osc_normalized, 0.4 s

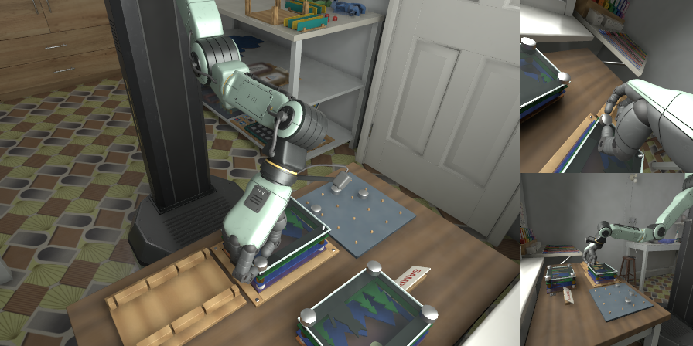R 733 -164 789, 0 0 -100, 23 -97 0, 13, tips 17 35 128, 29 80 131, 8 53 86, -13 50 76. Base. Camera 1057 -388 1304, -65 45 -61, 57 82 1

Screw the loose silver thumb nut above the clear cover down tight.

[0.020, 0.001, -0.007, 0.000, 0.000, 0.000, 0.78, -0.001, 0.012, 0.000, 0.000, -0.015, 0.000, 0.000, 0.000, 0.000, 0.000, 0.000, 0.000, 0.000, 0.000, 0.000]
